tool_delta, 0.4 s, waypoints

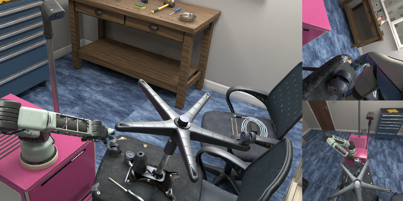R -134 1108 1278, 37 93 4, 6 -7 100, 63, tips 13 2 105, 20 77 106, 6 77 105, -8 33 55, -18 33 50. Camera 1864, 4 55 84, 100 -7 0

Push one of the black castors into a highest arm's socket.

R500503540500500500492t500506500i500498500m500497500r500500500l500500500
